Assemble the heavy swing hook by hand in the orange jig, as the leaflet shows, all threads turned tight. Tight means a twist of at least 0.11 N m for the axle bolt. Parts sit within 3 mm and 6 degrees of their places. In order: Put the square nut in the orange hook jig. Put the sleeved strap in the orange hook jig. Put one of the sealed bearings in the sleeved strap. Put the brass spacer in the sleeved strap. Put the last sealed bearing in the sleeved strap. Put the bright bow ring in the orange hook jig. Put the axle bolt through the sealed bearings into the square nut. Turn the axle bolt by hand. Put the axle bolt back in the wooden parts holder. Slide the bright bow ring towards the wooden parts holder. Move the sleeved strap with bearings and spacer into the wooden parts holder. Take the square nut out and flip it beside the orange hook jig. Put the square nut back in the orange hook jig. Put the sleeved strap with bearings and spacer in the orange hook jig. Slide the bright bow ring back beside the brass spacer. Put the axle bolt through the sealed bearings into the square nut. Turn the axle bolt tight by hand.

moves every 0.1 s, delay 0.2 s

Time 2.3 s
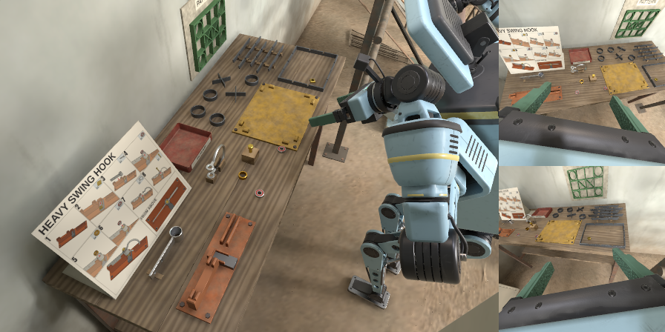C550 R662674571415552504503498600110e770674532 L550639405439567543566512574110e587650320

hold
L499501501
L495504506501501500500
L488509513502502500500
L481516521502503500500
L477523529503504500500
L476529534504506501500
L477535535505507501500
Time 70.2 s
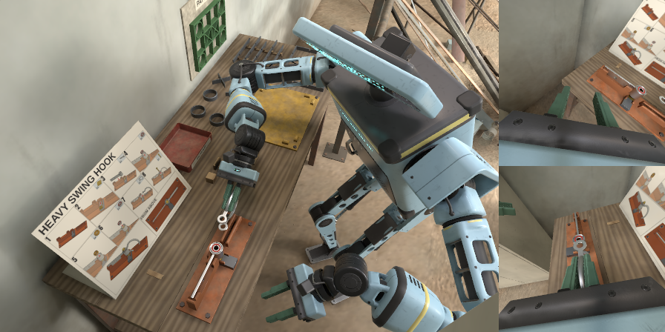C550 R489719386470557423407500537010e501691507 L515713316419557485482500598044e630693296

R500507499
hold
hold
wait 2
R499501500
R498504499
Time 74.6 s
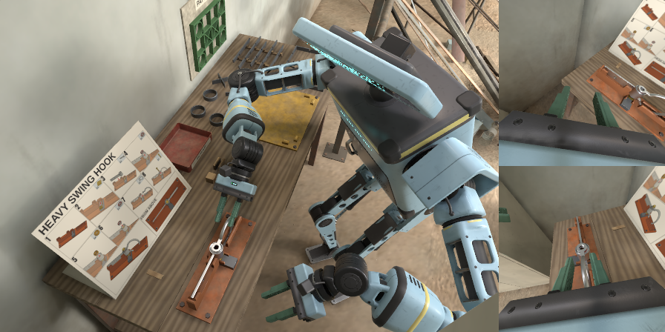C550 R486718378469556424408500538030e500691496 L515713316419557485482500598044e630693296

R500493500
hold
hold
hold
B498498495
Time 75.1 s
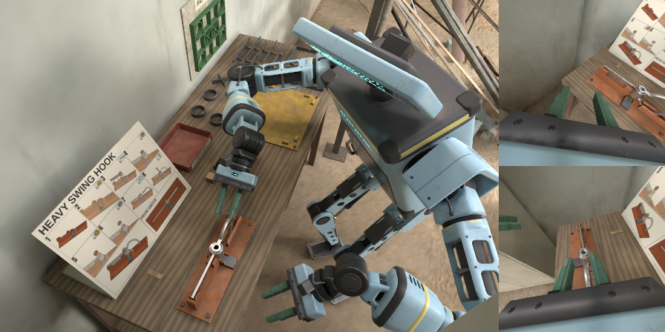C550 R487712379469556424407500538030e499688497 L515713316419557485482500598044e630694296

B492492481
B485486463
B480480450
B478478446
B480480450
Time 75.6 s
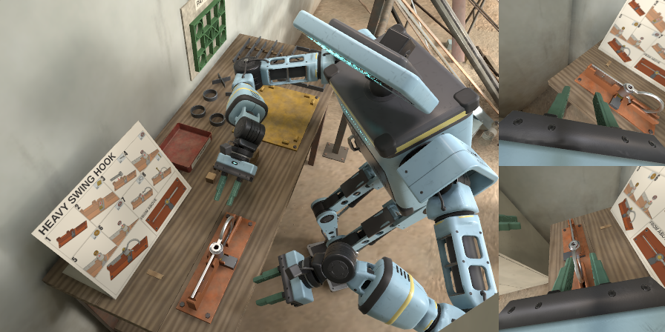C550 R485712394463557426411500545030e505688508 L508713329418557492490500599044e624693299

B485486462
R500500498 B493493481
hold
hold
hold
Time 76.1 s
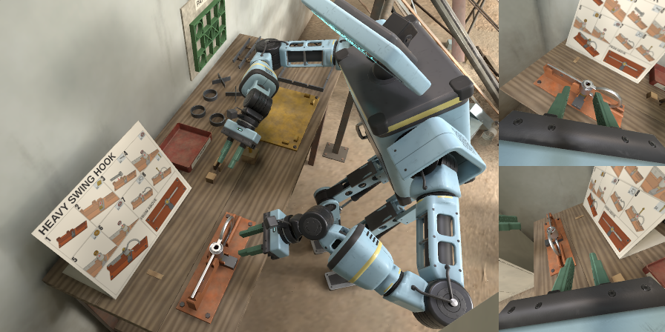C550 R485711424453556432418500557030e523688537 L500713357418557503504500600044e607694312

hold
hold
hold
hold
R500500505500501500500 L500501505500501499500
R500500512500503500500 L501501513500501497500
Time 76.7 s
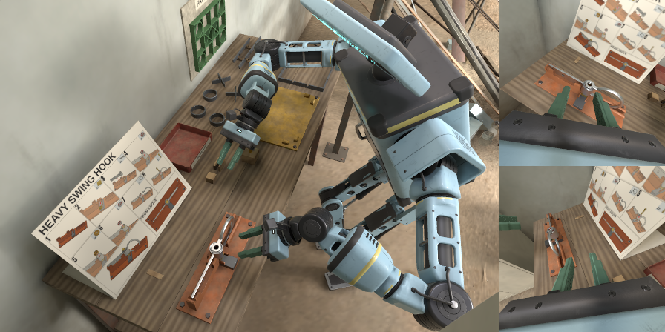C550 R485711423453556432418500557030e522688536 L499713355418557503503500600044e607693311

R499500523500505500500 L501502525499502494500
R499500533500507500500 L502504535499503491500
R498500543500509500500e512499533 L502505544499504489500
R498499550500510500500e516497538 L503505551499504488500
R498499553500511500500e519498539 L503505553498505487500
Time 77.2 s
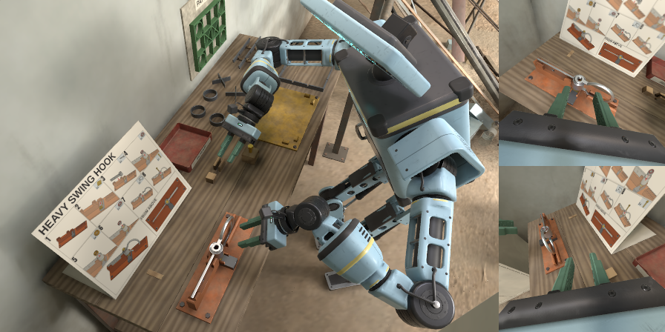C550 R485711433448556436422500563030e525689544 L500714365423564505506500600044e599699315

R498500553500511500500e521497536 L503505553498505487500
R498501552501511499500 L504506553498504487500
R499499552501511499500 L504505552498504487500
R499499553500512500500 L504506553498505486500
R499500553500511500500e529493532 L504505552497505487500e460489540
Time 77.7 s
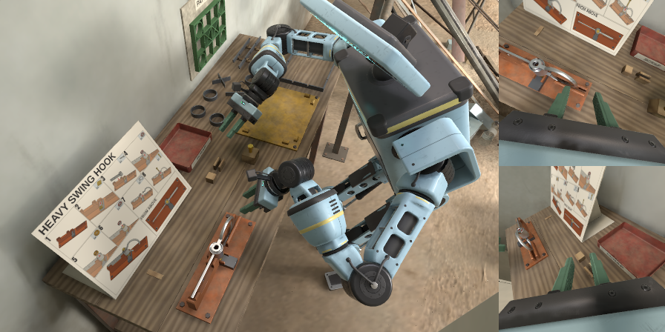C550 R484711461436557447436500577030e535687565 L501718394441581509515500599044e572706331

R499500552500511500500e530490530 L504505552497505487500e462475535
R499499553500511500500e532490528 L504505552497505487500e465467533
R499500553501511500500e533491526 L504505551497504487500e469470538
R499499553501512500500e533490523 L504504551497504487500e473473543
R499500553500512499500e534489521 L504505551496505487500e477479548
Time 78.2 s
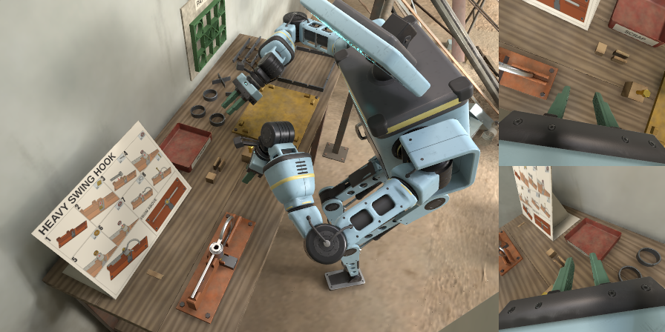C550 R483711491427557462455500589030e552684583 L503721423465593509524500597044e550697353

R499500552500511499500 L504504550496505488500e481479550
R499499553500511500500 L504504549497504488500e486483552
R499499553500511500500 L503504547497504489500
R499499551500511500500 L503507539497504491500
R500500548500510500500 L502509528498503494500
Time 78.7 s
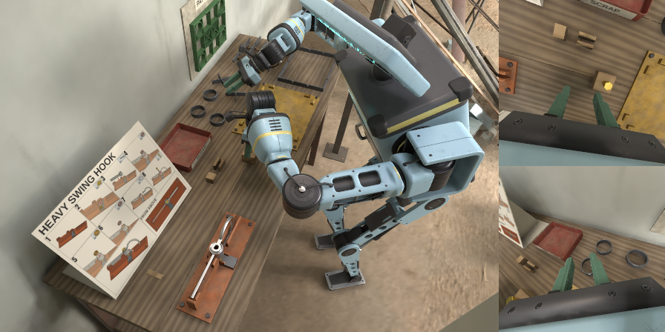C550 R483710520421557479475500597030e571678594 L505723451489599504532500595044e538685379

R500500541501509500500 L501510515499501497500
R500499532501507500500 L501510506
R500500522500505500500 L500507501500500500500
R500500514500503500500
R500500507
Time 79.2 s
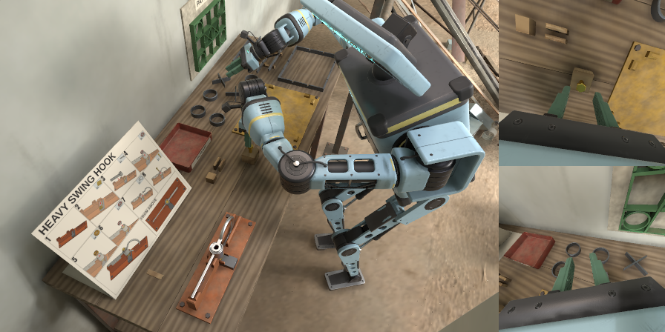C550 R483710544418557494492500600030e585673598 L506728465500600500536500593044e537685396

L500500500
hold
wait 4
R499500499
hold
hold
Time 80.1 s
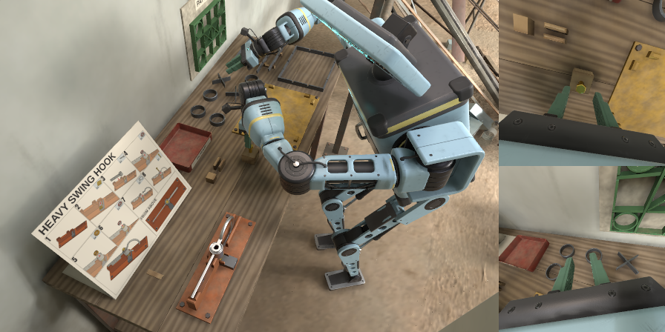C550 R483710548418557496495500600030e587672599 L506729465500600500536500593044e537686396

hold
L500503500500501500500
L500507499
L500512498
L500514499
L500512499500501500500
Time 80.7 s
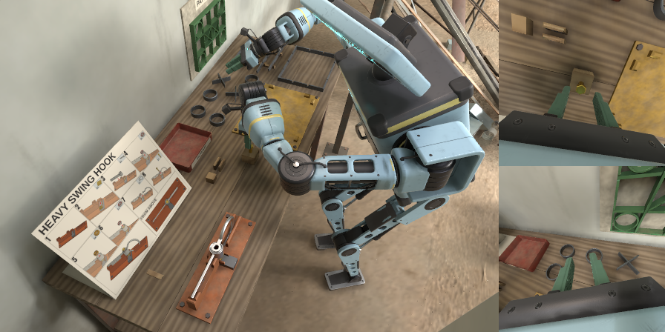C550 R483710548418557496495500600030e587672599 L506730465500600500537500593044e537686395

L500508499
L500504500
hold
hold
L500500500500500500460
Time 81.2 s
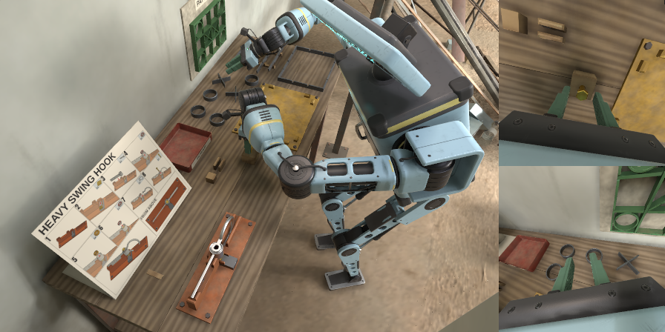C550 R483710548418557496495500600030e587672599 L506736464500600500538500593044e537689395

L500500500500500500460
L500500500500500500462
hold
hold
hold
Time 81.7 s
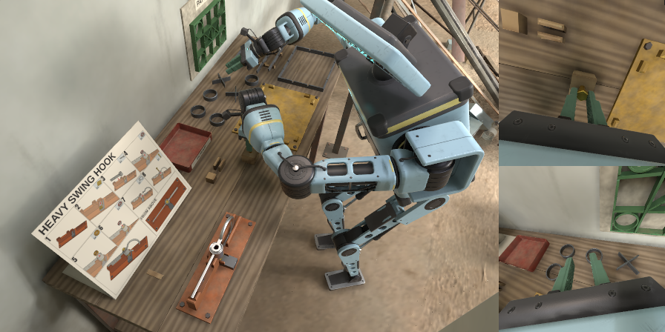C550 R483710548418557496495500600030e587672599 L506736464500600500538500593018e537689395

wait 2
L500495500
L500488500
L500476500
L498467498500499500500e496476500
L491465490500494500500e496471494
L484470479500489500500e498477486
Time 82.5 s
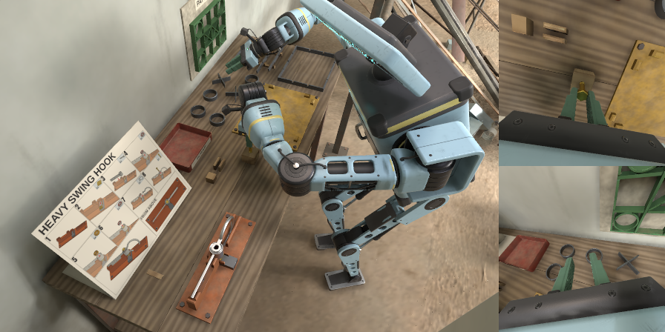C550 R482710548418557496495500600030e587672599 L506728464500600500537500593018e537686395

R500500500 L478481470500486500500
L474492466500484500500
L472497464500482500500
L473497464500482500500
L474496463500482500500
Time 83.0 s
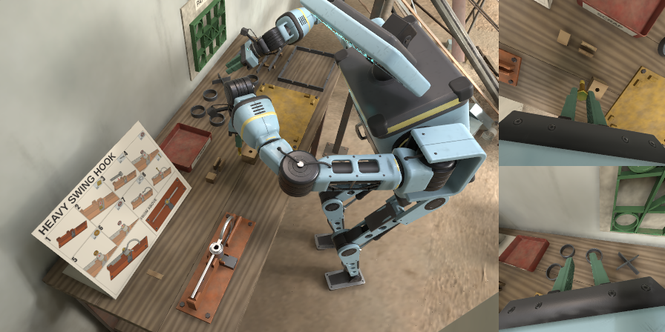C550 R483710548418557496495500600030e587672599 L495717450500600500514500599018e536676387

L475496464500482500500
L477497463499482501500
L480497462499482501500
L483496461500482500500
L486496460500482500500
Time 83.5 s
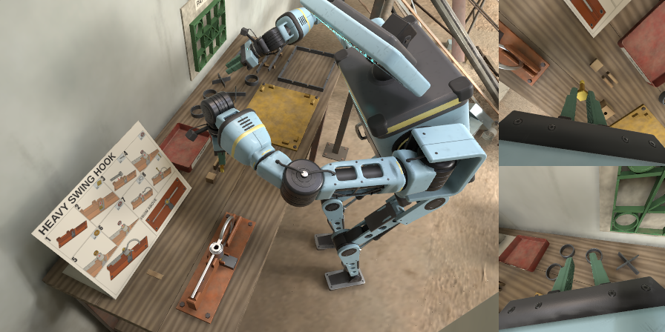C550 R483710548418557496495500600030e587672599 L482715430500600500479500598018e537675379

L490497460499482501500
L493497460499482501500
L496496458500482500500
L499496457500482500500
L503497457500482500500
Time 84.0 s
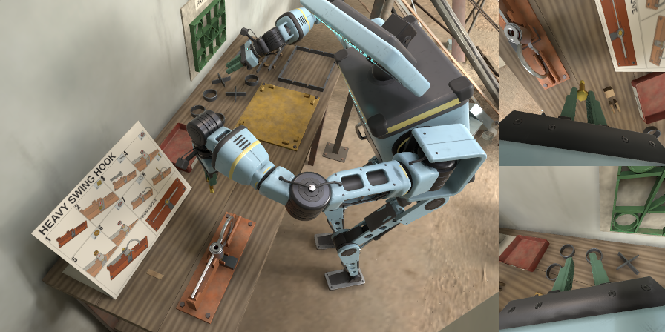C550 R483710548418557496495500600030e587672599 L476713407499600500447500585018e539673368

L505497457500482500500
L507497456500482500500
L508496456500482500500
L507497457500483499500
L506497460499484499500
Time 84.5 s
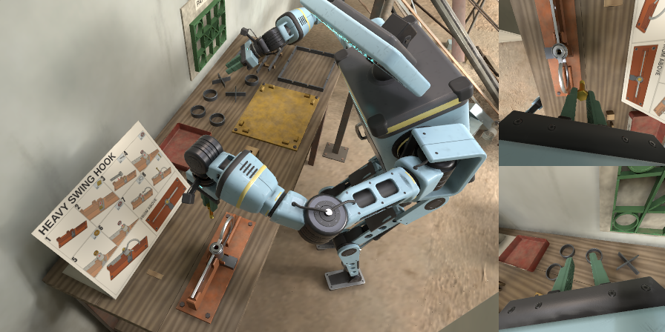C550 R483710548418557496495500600030e587672599 L478712383499600500421500561018e545674353

L506499465499486500500
L505502473500489501500
L503507484500494500500
L501509493
L500507498500499500500
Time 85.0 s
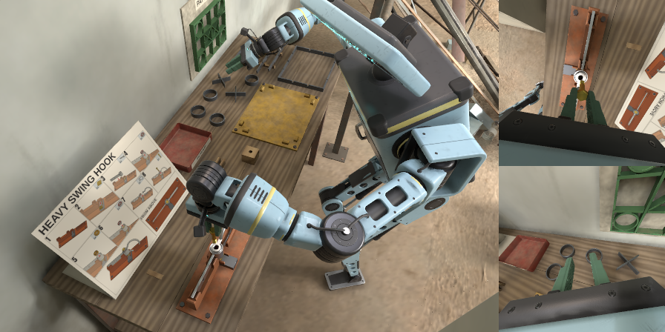C550 R483710548418557496495500600030e587672599 L482712364499600499408500539018e552674341

hold
hold
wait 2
L500501501
L500502502501500499500
L501505502
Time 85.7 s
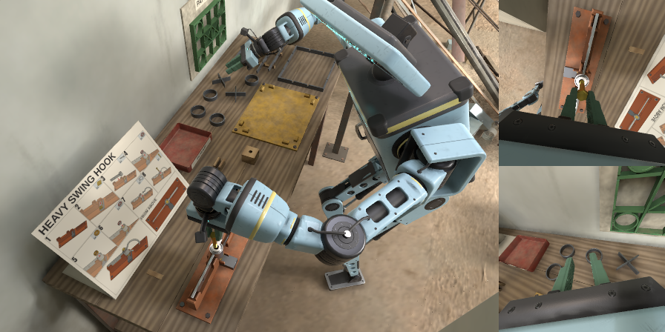C550 R483710548418557496495500600030e587672599 L482714363500600499407500538018e553675340

L501507501
L500508500
L500508500
L500509500
L500510500
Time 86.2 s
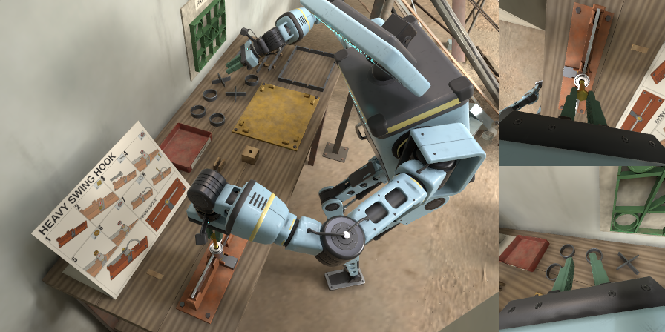C550 R483710548418557496495500600030e587672599 L482717364501600500407500538018e553677341

L500512500
L500515500
L500514500
L500512500501500500500
L500509500
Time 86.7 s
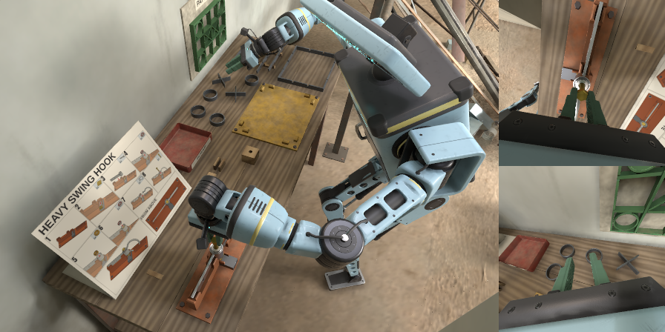C550 R483710548418557496495500600030e587672599 L482723364501600500407501537018e554680340

L501508500
L500507500
L500505500
R500500500 L500504500
L500505500500504500500
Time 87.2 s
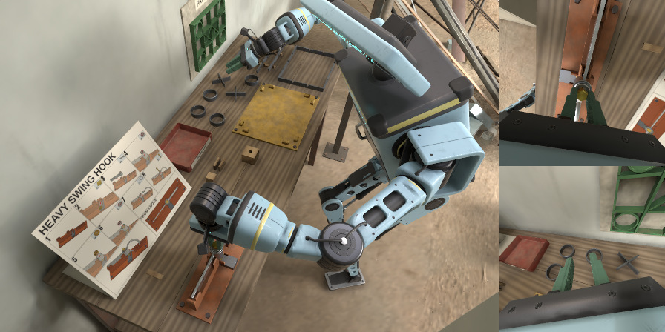C550 R483710548418557496495500600030e587672599 L482728364501600501407500537018e554682340

L500505500500522500500
L500505500500542500500
L500505500501551499500
L500505500501553499500
L500505500501552500500
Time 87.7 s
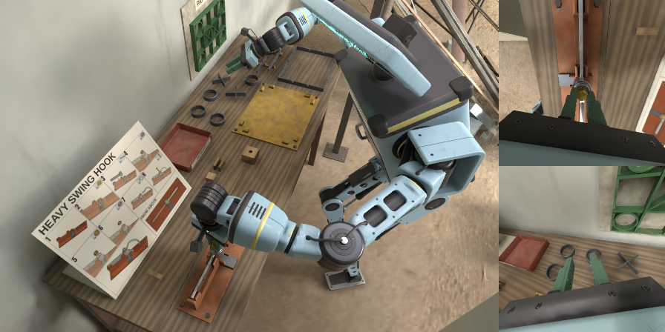C550 R483710548418557496495500600030e587672599 L482728364500600500424500565018e554682340

L500505500501553500500
L500505500501553500500
L500505500501553500500
L500505501501553500500
L500505501501553499500
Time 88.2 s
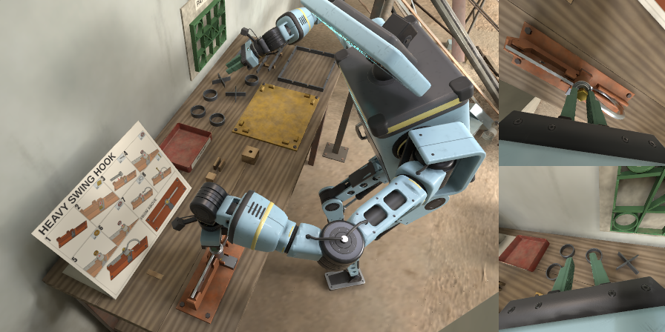C550 R483710548418557496495500600030e587672599 L482728363500600501514499599018e554681340

L500505501501553499500
L500505501501553500500
L500505501501553500500
L501505501501554499500
L500505501501554499500
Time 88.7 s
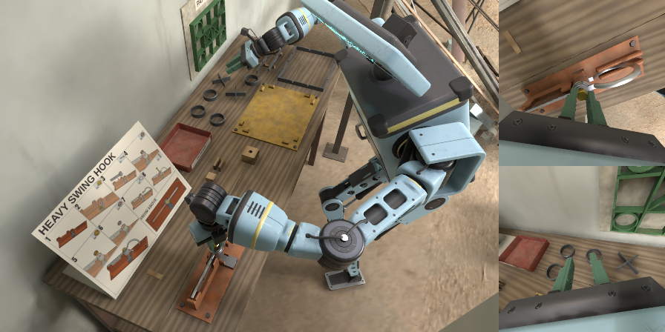C550 R483710548418557496495500600030e587672599 L482728363500600500590500543018e554680340

L500505500501553499500
L501505500501553500500
L501505500501553500500
L501505500501553499500
L500506501500553499500
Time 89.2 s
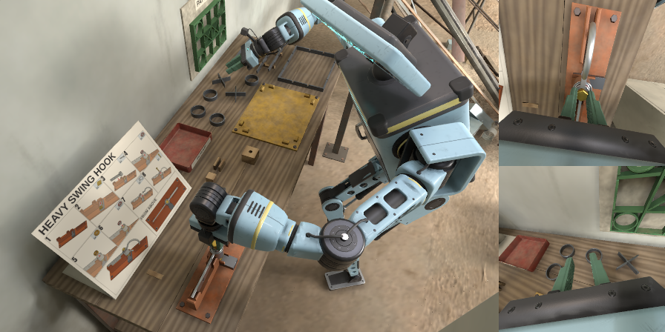C550 R483710548418557496495500600030e587672599 L482728364500600501585500447018e554679339

L500506501500553499500
L500506500500550499500
L501506500501531499500
hold
hold
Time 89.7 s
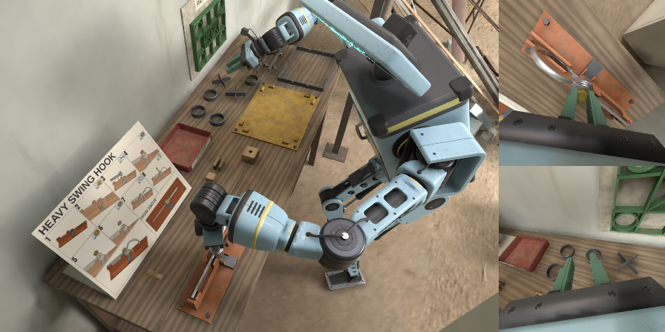C550 R483710548418557496495500600030e587672599 L482728364500600501504501400018e554679340

hold
L500503500500501499510
L500500500
hold
L500497500500499500500
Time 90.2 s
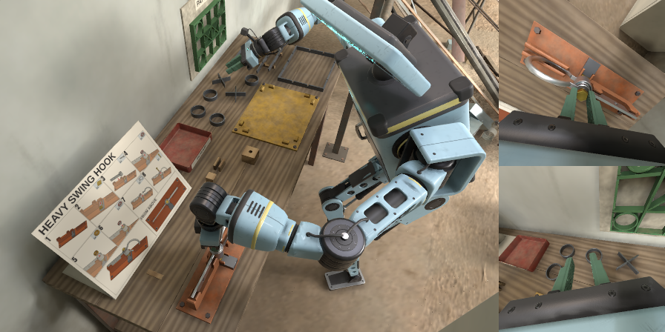C550 R483710548418557496495500600030e587672599 L482729364501600501494501400026e554679339

L501494500500498500500
L500489500500496500540
L500482500500492501540
L500478500502488501540
L501484500505486503539
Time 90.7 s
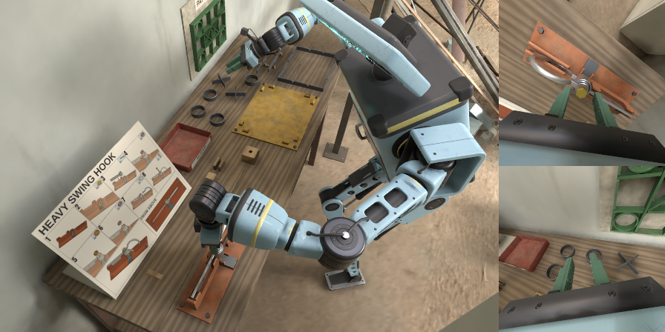C550 R483710548418557496495500600030e587672599 L482725364501600501499501400049e554677339

L501494501507486505500
L502502501509486506500e516504483
L502505501510486507500
L502506500510486507500
L501506501510487507500
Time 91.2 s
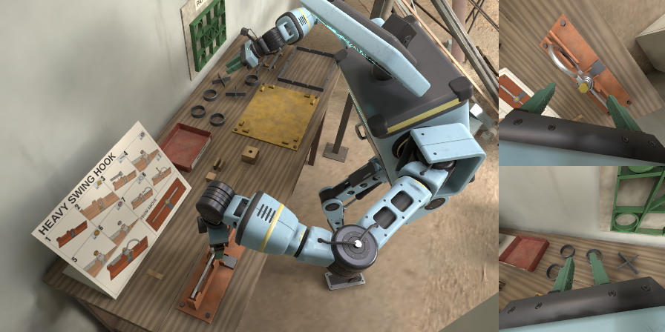C550 R483710548418557496495500600030e587672599 L483720364491599512524514404096e559676334

L501506501510487507500
L501506500510486507500
L501505500510486508500
L502505500510486508500
L502505500510487507500
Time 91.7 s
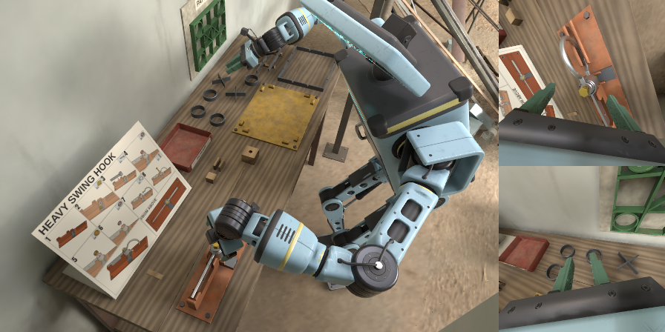C550 R483710548418557496495500600030e587672599 L483723364472593525545536418096e569681326

L501505499510487507500
L501505499510486507500
L501505499510486507500
L501505499510487507500
L501505499510487507500
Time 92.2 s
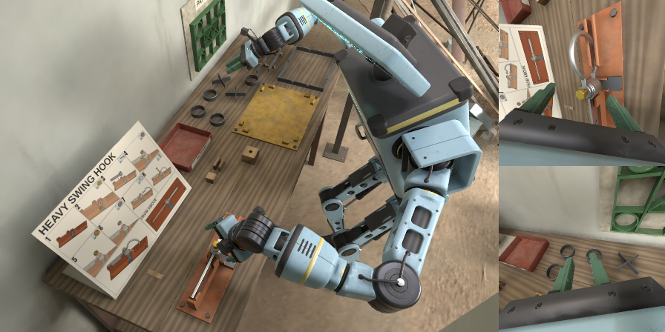C550 R483710548418557496495500600030e587672599 L484725364452582531557556441096e580686319

L501505498509486507500
L501504498509487507500
L502503499508489506500
L502503499506491504500
L501502499504494503500
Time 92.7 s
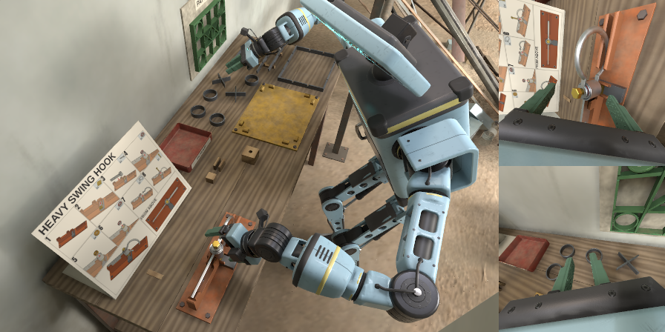C550 R483710548418557496495500600030e587672599 L484728363434569531560573467096e590689315

L500501499503497502500
L500501500501498501500
hold
hold
hold
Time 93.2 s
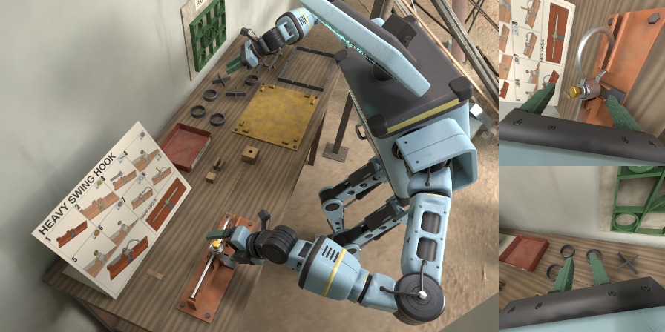C550 R483710548418557496495500600030e587672599 L485729362429564528560577477096e593690314

L498502500
L497504500
L495507500
L493509501
L492510503500499501500
L491509503
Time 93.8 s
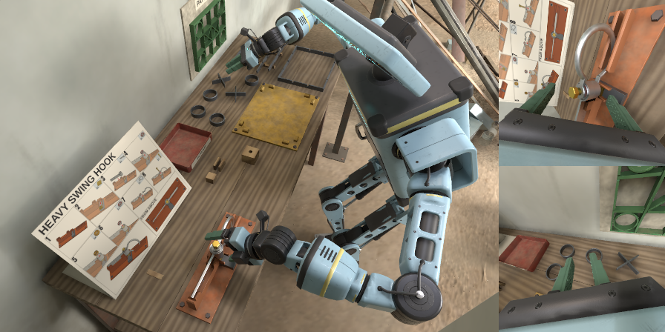C550 R483710548418557496495500600030e587672599 L484730362429564528560577476096e592691315

L491505503e491501504
L492501503
L492501503
L493501502
L494501502
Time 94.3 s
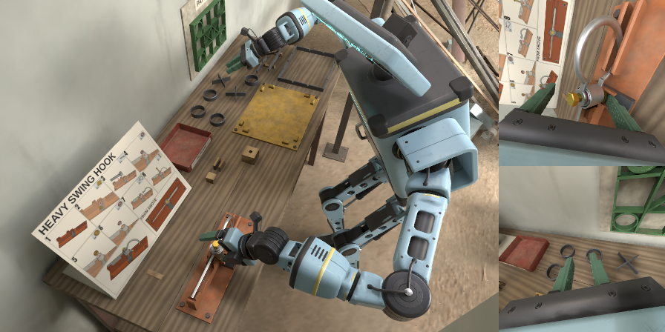C550 R483710548418557496495500600030e587672599 L479733364428564528559577477095e588693317

L497501502
L498501501
hold
L498501501
hold
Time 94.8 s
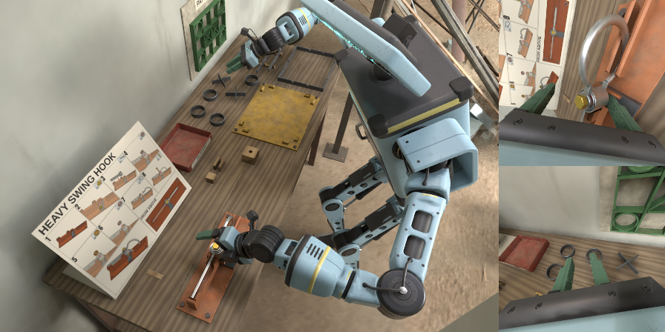C550 R483710548418557496495500600030e587672599 L477734365428564527560577477096e586694318

L501501500
L504500499
L508498497
L511495495500500500500
L510493495
L507493497
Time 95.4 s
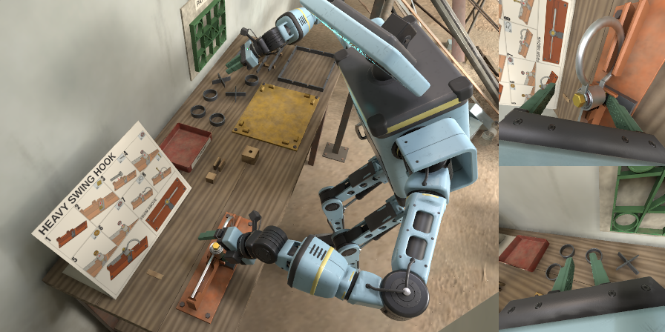C550 R483710548418557496495500600030e587672599 L480733364428564528559577477096e588693317

L503496499
hold
hold
L502495499
L503490498500499499500
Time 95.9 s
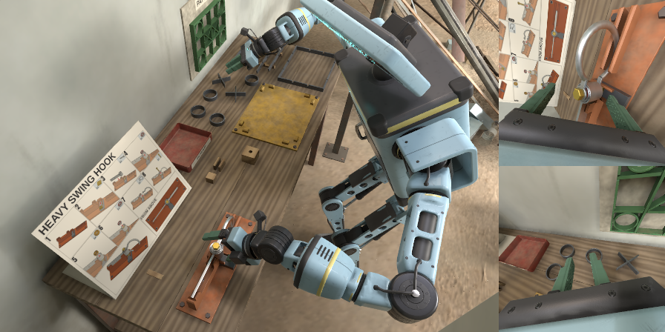C550 R483710548418557496495500600030e587672599 L482731363428564528559577477096e591692315

L502489498500496495500
L501491499500494492500
L499494500500491489500
L498497499500489487500
L498498500500489486500
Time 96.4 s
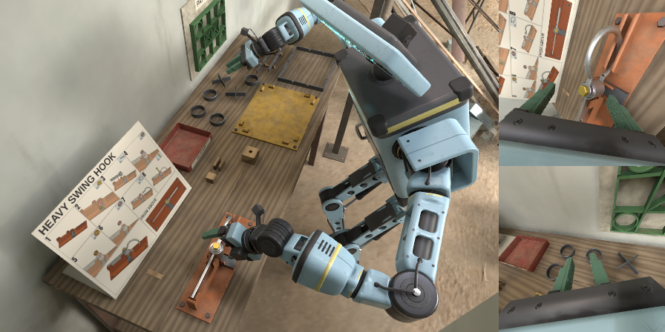C550 R483710548418557496495500600030e587672599 L483726362432570523567572481096e590690315

L499498500500489486500
L499498500500489486500
L498498500499489487500
L498498500499488487500
L499498500500488486500
